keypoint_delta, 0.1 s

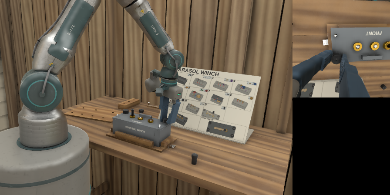R 88 369 1008, -5 100 7, -66 -8 75, 26. Base. Camera 465, 1 27 96, 100 -4 0

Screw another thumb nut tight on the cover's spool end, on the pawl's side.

R502499500487501501529501512 B500500500
